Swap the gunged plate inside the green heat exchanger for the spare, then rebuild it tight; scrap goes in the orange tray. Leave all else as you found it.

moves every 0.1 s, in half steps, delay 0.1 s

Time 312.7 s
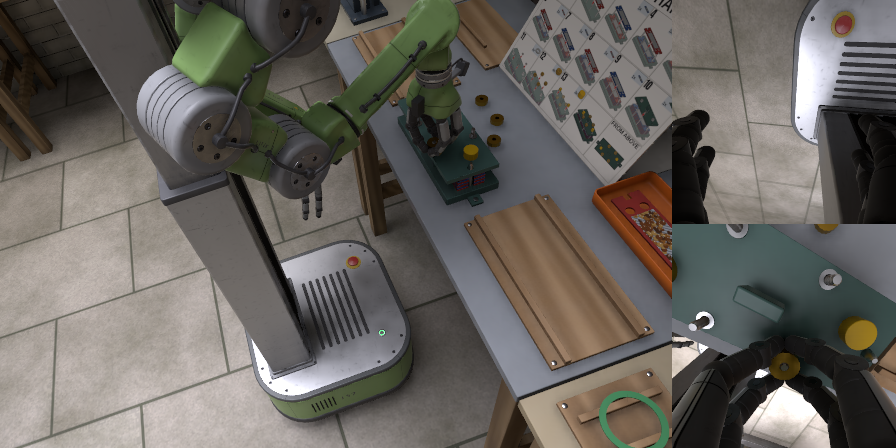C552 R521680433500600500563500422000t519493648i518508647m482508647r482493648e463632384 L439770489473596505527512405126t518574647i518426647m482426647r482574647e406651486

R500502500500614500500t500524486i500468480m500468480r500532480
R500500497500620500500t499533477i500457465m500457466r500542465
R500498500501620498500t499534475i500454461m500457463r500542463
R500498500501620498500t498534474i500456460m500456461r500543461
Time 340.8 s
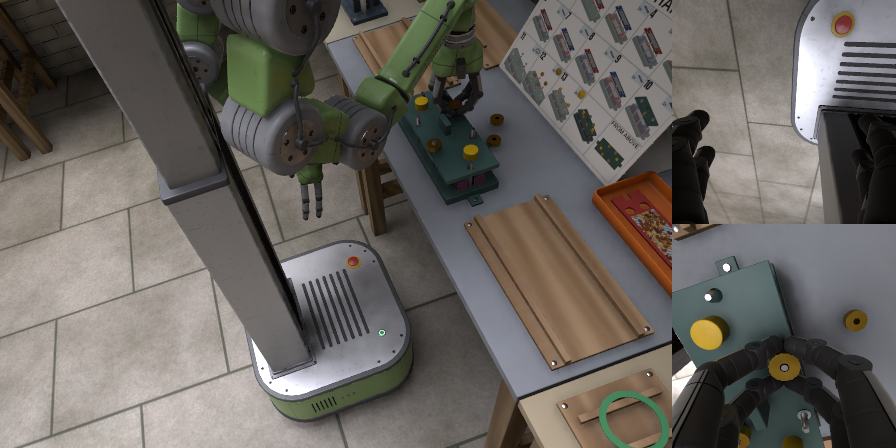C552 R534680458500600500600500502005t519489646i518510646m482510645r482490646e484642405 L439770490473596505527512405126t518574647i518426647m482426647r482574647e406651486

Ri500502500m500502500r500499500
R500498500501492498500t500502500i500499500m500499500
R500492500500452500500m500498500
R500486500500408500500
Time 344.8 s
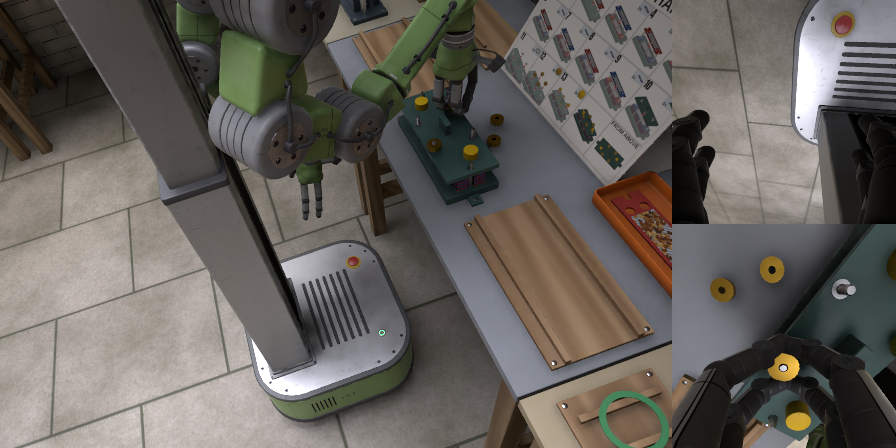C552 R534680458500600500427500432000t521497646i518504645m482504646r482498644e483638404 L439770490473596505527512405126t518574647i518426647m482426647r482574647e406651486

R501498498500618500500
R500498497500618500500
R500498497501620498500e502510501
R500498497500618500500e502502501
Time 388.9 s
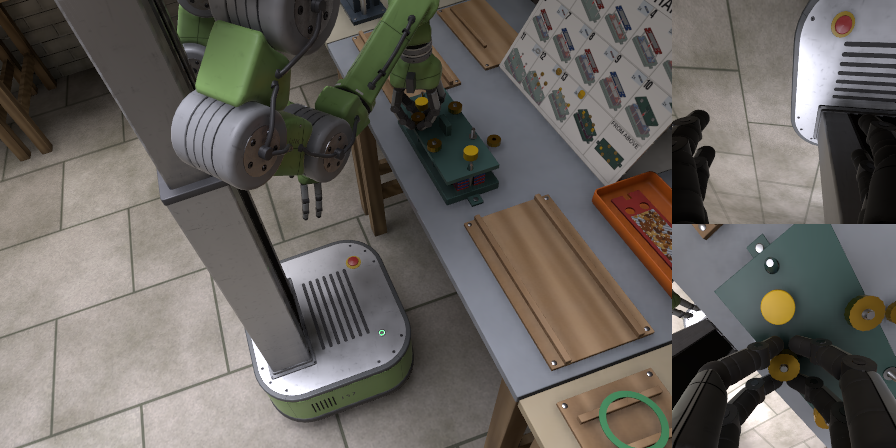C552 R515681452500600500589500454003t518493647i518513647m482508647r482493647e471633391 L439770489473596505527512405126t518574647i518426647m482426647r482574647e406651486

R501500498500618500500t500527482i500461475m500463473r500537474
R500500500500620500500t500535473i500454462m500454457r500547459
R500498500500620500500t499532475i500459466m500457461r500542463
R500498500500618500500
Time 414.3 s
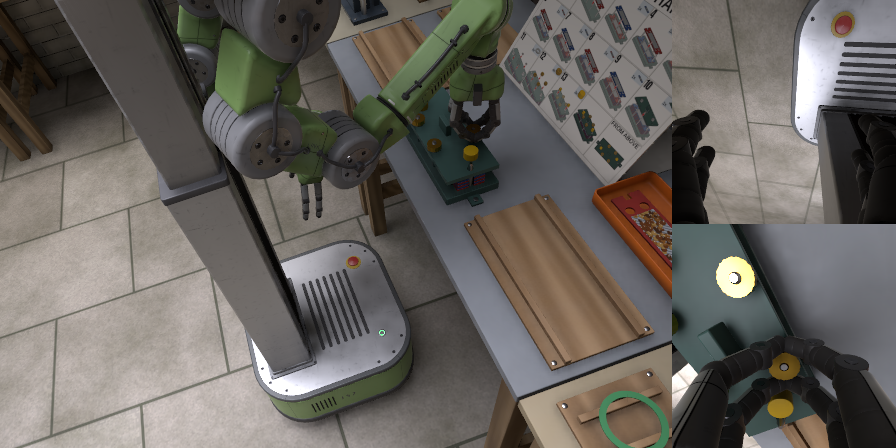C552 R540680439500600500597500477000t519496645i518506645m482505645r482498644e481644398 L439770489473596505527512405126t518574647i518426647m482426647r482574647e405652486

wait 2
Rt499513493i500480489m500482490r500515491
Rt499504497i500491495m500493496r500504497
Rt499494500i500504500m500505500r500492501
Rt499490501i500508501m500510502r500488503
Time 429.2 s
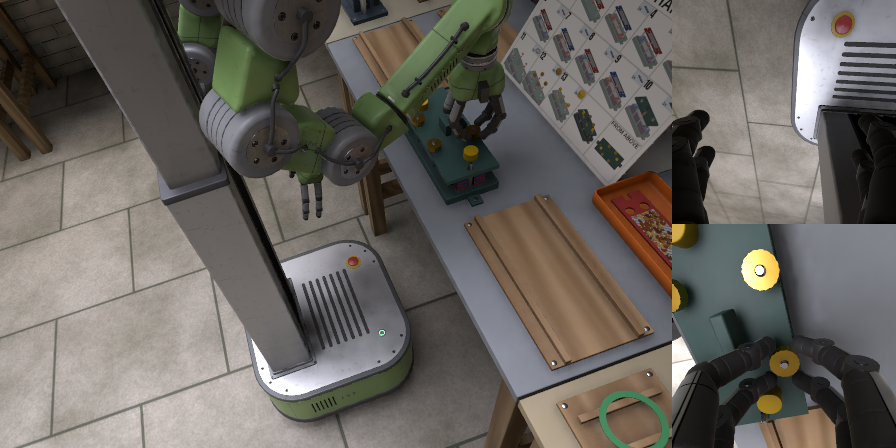C552 R540679439500600500598500520013t518486647i518515647m482515647r482485647e480641397 L439770489473596505527512405126t518574647i518426647m482426647r482574647e406651486

R498500499500382500500
R498500499500380500500
R500500500500380500500
R501500498500382500500
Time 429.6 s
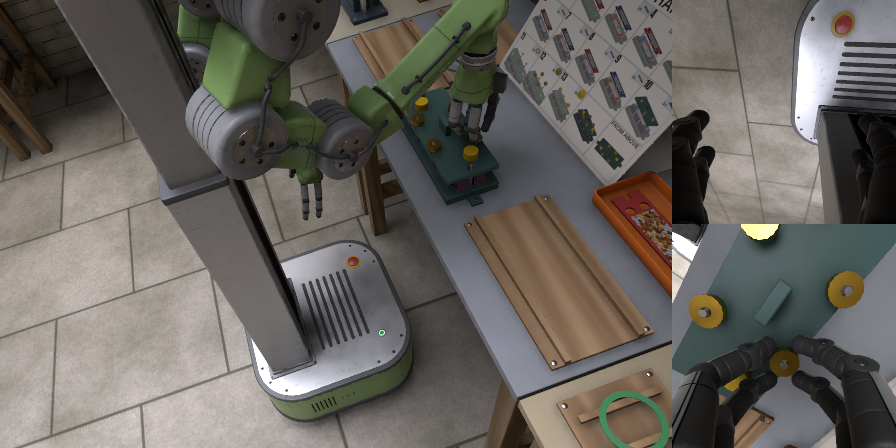C552 R540679439500600500549500587013t518486647i518515647m482515647r482485647e479636397 L439770489473596505527512405126t518574647i518426647m482426647r482574647e405651486

R500500500500382500500e495472496 Le498500499
R498498499500382500500e497480498
R498498499500382500500
R500498500498382499500e500496500
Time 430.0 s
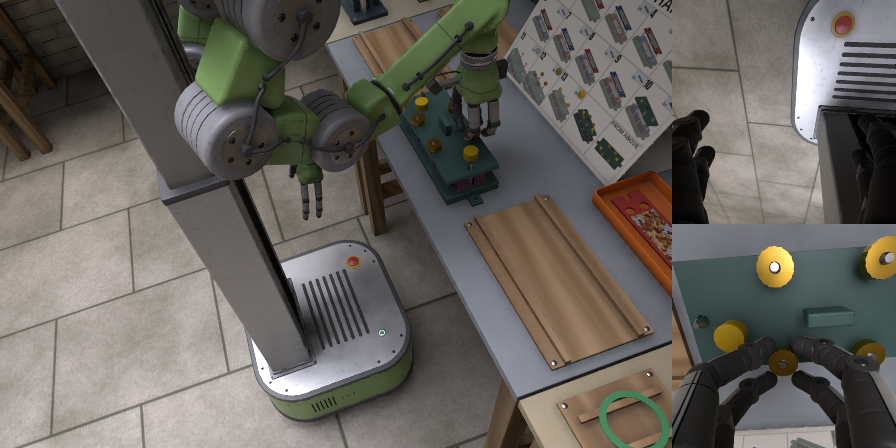C552 R540679439500600500466500594013t518486647i518515647m482514647r482485647e478631396 L439770489473596505527512405126t518574647i518426647m482426647r482574647e405652486

R500500500498382499500e502500501
R498504499499380502500e500502500
R498500499500380500500e500500500
R498498499500380500500e500502500
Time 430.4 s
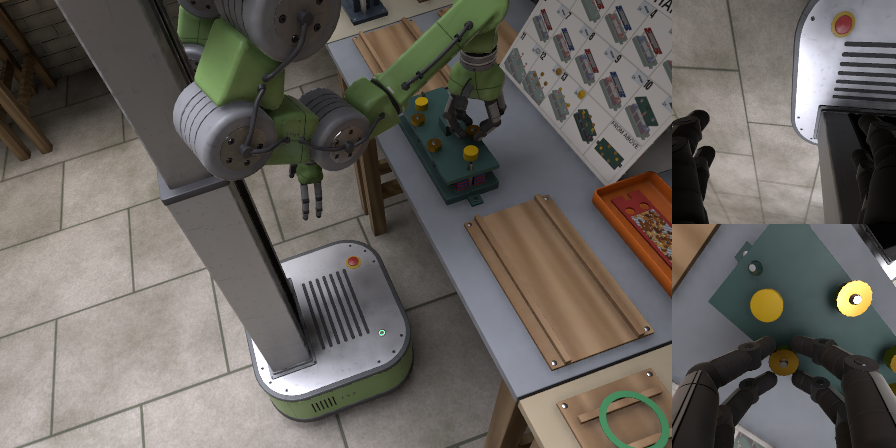C552 R540679439500600500407500536013t518486647i518514647m482514647r482485647e478631396 L439770489473596505527512405126t518574647i518426647m482426647r482574647e405652486

R498500499500382500500e500502500
R500500500500382500500e502500501
R498502499500382500500e500502500
R500500500500382500500m500502500e500502500
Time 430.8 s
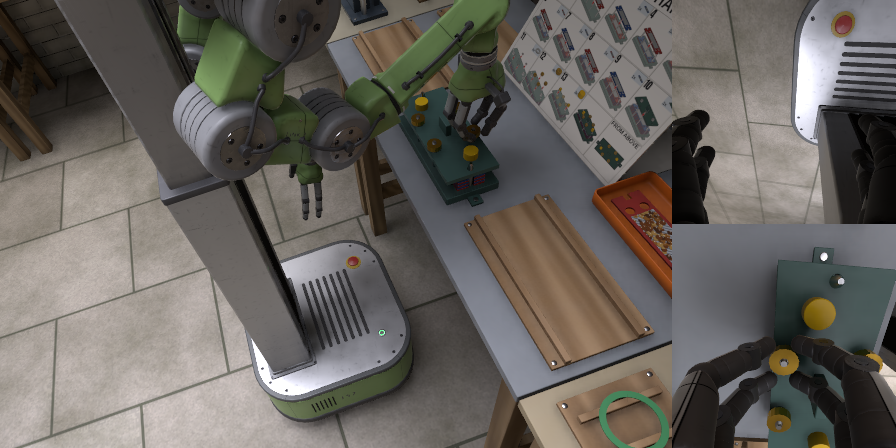C552 R540679439500600500418500443013t518486647i518514647m482513647r482485647e478631396 L439770489473596505527512405126t518574647i518426647m482426647r482574647e405652486

R500500500500380500500m500501500e500498500
R500502500500380500500e500500500
R498506499500382500500t500503500i500497500m500497500r500503500
R500506497500382500500t500505500i500494500m500495500r500506500e498504499 Le500498500
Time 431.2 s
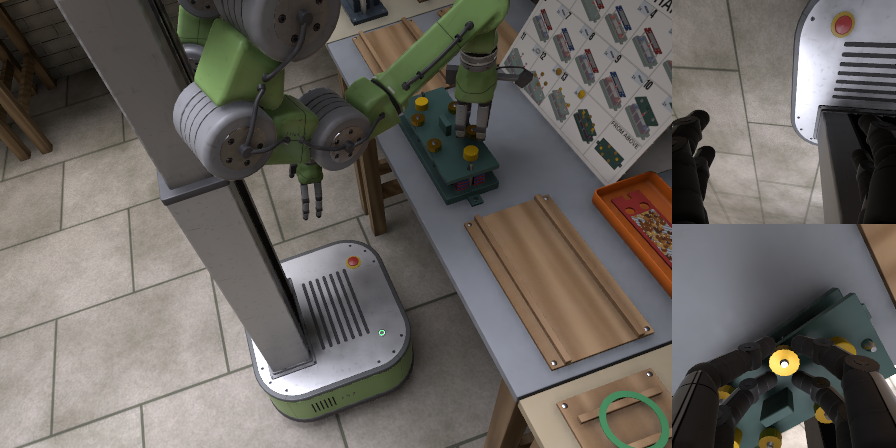C552 R540679439500600500489500401013t518486647i518514647m482515647r482486647e478631396 L439770489473596505527512405126t518574647i518426647m482426647r482574647e405652486

R498506499500388500500t500505500m500495500
R500504500500428500500t500505500i500494500m500495500r500506500
R500502500500480500500t500505500i500494500m500495500r500506500
R498500499500544500500t500505500m500495500
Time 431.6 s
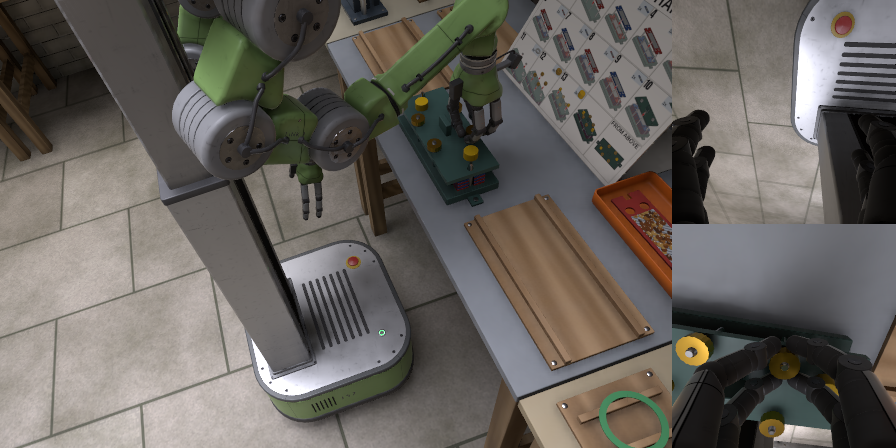C552 R540681439500600500549500413002t518491647i518509647m482510647r482491647e478631396 L439770489473596505527512405126t518574647i518426647m482426647r482574647e405652486

R498500499500592500500t500508496i500487494m500488494r500512494
R498502499500616500500t500523487i500468479m500468480r500532479
R498500499501620498500t500534476i500454462m500455463r500545462
R498498499501618498500t500533475i500456460m500455460r500544460
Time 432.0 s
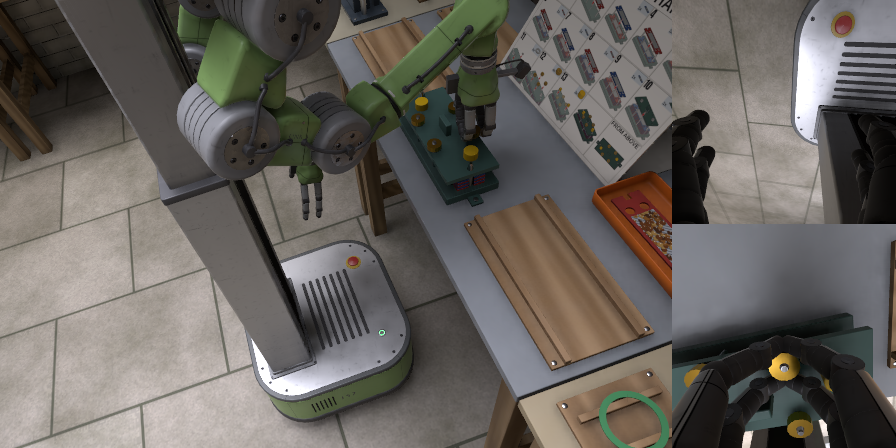C552 R540681439500600500488500401000t519496646i518502645m482505645r482499645e478635396 L439770489473596505527512405126t518574647i518426647m482426647r482574647e405652486

R500498500500618500500t499534474
R500498500500620500500i500457461m500454459r500542462
R500498500500620500500
R500498500500618500500
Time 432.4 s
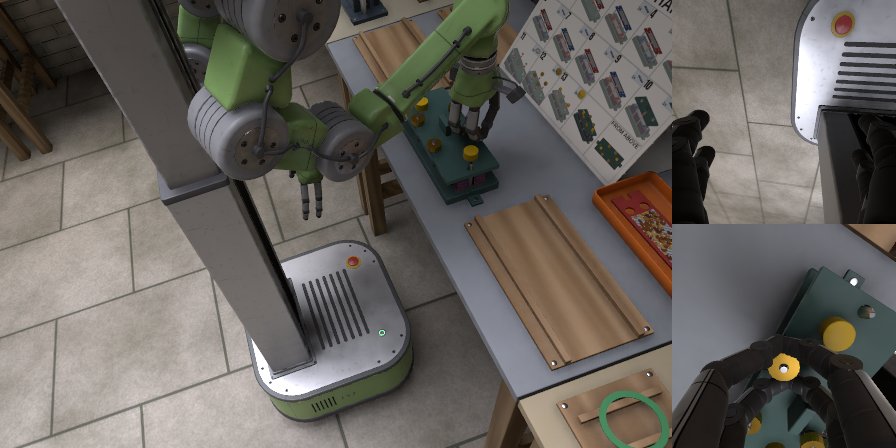C552 R540681439500600500424500436000t520496646i518502645m482505646r482500644e479638397 L439770489473596505527512405126t518574647i518426647m482426647r482574647e405652486

R498498499500620500500e503508502
R498498499500618500500e500500500
R500498500500618500500e502498501
R500498500500618500500e500498500
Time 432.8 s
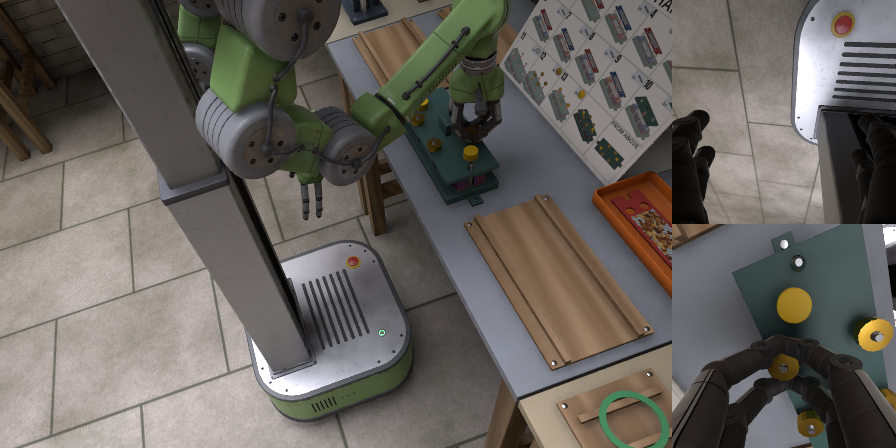C552 R540681439500600500401500516000t520496646i518501644m482505646r482500644e479641397 L439770489473596505527512405126t518574647i518426647m482426647r482574647e405651486

R498498499500618500500e500498500
R498498499500618500500e500498500
R498498499500620500500m500453458e500500500
R498498499500620500500e500500500
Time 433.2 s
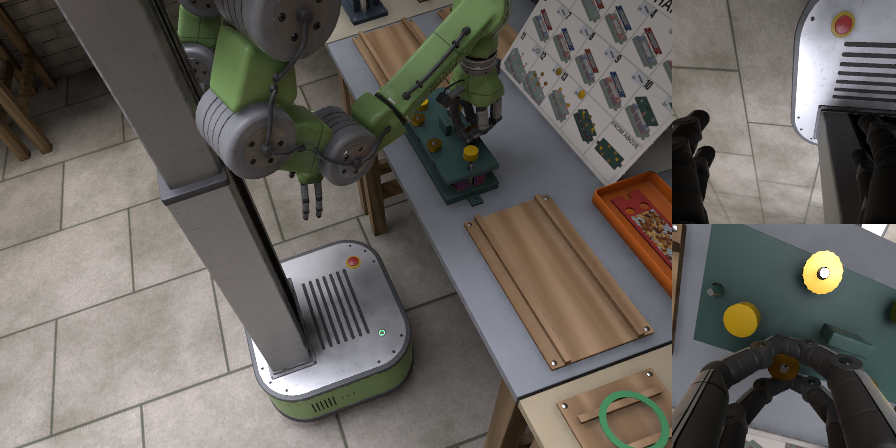C552 R540681439500600500447500585000t520495646i518502644m482506647r482500644e480641397 L439770489473596505527512405126t518574647i518426647m482426647r482574647e405651486

R498498499500618500500m500452457e500500500
R498498499500618500500e500500500
R498498499501620498500e500500500
R498498499501620498500i500458462e498498499
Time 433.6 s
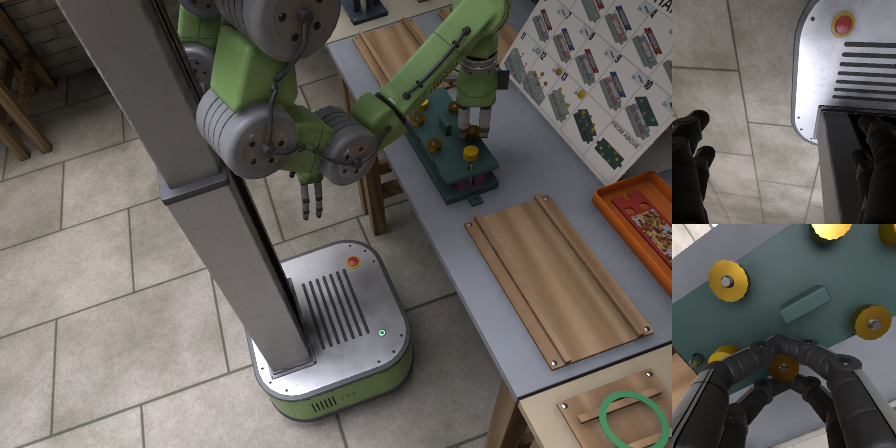C552 R540681439500600500530500595000t520495646i518500644m482506647r482500644e480641397 L439770490473596505527512405126t518574647i518426647m482426647r482574647e405652486

R498498499500620500500e500498500
R498498499500618500500
R498500499500618500500t498535474i500459464m500452457r500540464
R498500499500618500500i500458463m500451457e503514502
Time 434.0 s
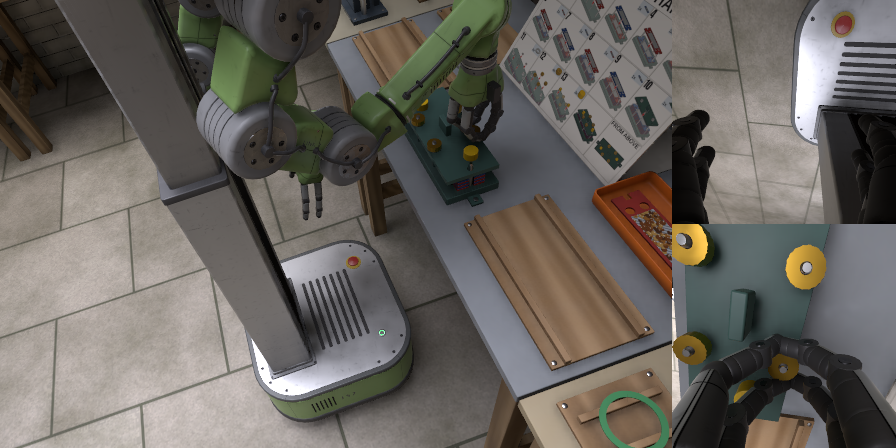C552 R540681439500600500596500530000t520494646i518501644m482508648r482501644e480643397 L439770489473596505527512405126t518574647i518426647m482426647r482574647e405652486

R497500500500612500500i500459463
R497500500500572500500t498527482i500468476m500460470r500530476
R498500499502528501500t498508494i500492494m500484490r500507495
Rt498494499i500511502m500503498r500487502
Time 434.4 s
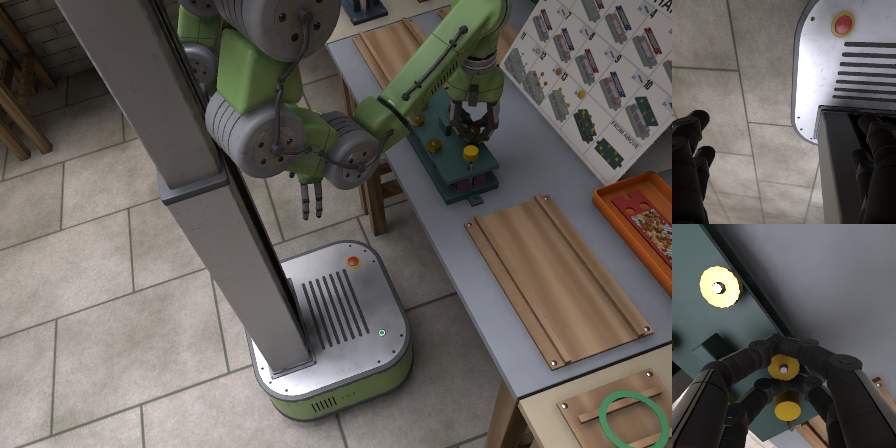C552 R540681439500600499595500469000t520493647i518501644m482508648r482501644e481644398 L439770489473596505527512405126t518574647i518426647m482426647r482574647e405652486

Rt499492500i500514503m500507500r500485503
Rt499492501i500514504m500508501r500485504
Ri500512503m500506501r500488503
Ri500505501r500495501
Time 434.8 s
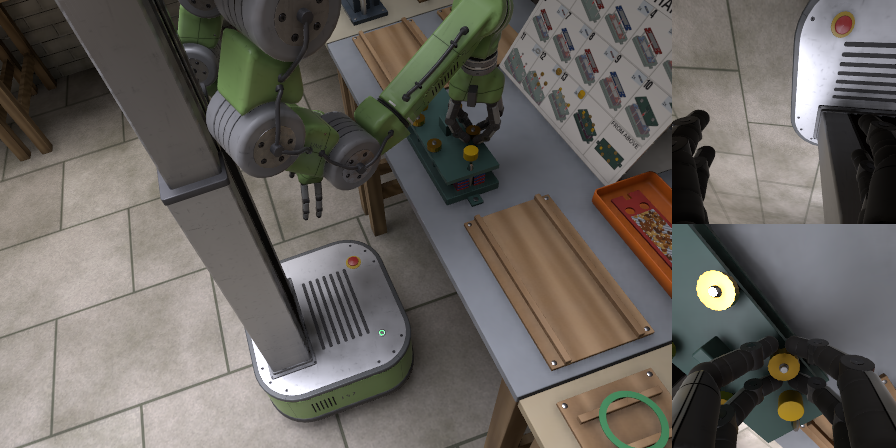C552 R540681439500600500594500466008t519487646i518511646m482512646r482489646e481644398 L439770489473596505527512405126t518574647i518426647m482426647r482574647e405652486

Ri500501500m500501500r500499500
Ri500498500r500502500
hold
hold
